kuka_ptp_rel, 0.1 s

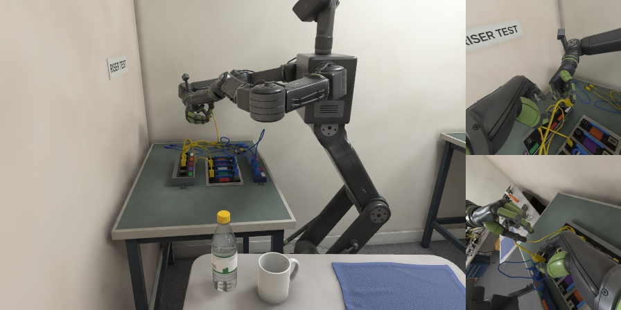R joints 77 24 -81 54 141 -84 8, 482 -30 236, -86 42 -28, 51 76 -40, 7, tips 15 36 124, 24 59 125, 6 58 125, -10 43 56, -22 42 51. L joints 84 49 -84 120 -129 43 -109, 489 37 273, 11 -49 -86, -90 32 -29, 16, tips 15 -25 125, 15 -68 125, 7 -43 74, -10 -40 66, -22 -39 60. Torso joints 455. Base. Camera 327 1266 553, 3 -94 -35, -100 -3 -1

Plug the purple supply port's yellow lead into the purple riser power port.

R: PTP_REL {A1 0.11, A2 0.06, A3 0.03, A4 0.12, A5 0.03, A6 -0.02, A7 0.13}
R: GRIP(0.0)
L: PTP_REL {A1 -0.25, A2 -0.38, A3 -0.34, A4 0.22, A5 -1.08, A6 -1.29, A7 0.05}
L: GRIP(16.3)
SET_torso({t1 -1.3})
